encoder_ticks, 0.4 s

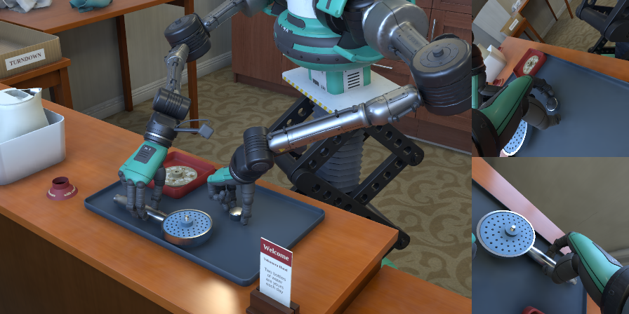R joints 73 -3 -86 68 37 -56 44, 527 194 26, 3 0 -100, 81 58 2, 19, tips 15 29 124, 21 64 125, 10 63 124, -11 42 56, -22 42 51. L joints 73 85 -94 116 113 -45 -70, 357 257 19, 0 0 -100, -14 99 0, 44, tips 15 -17 124, 23 -76 126, 6 -77 125, -10 -40 66, -21 -39 60. Torso joints 218. Base. Camera 726 1193 680, -32 -82 -47, -93 37 -1
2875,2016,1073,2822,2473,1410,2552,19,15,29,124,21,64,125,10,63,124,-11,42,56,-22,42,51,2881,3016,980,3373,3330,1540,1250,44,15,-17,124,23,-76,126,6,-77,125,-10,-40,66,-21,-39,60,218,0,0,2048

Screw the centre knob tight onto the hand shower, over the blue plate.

2866,2012,1066,2805,2471,1421,2548,4,22,75,97,20,39,115,4,41,113,-11,43,56,-22,42,50,2881,3014,981,3369,3333,1538,1248,31,15,-25,124,23,-68,126,6,-69,125,-10,-40,66,-21,-39,59,218,0,0,2048
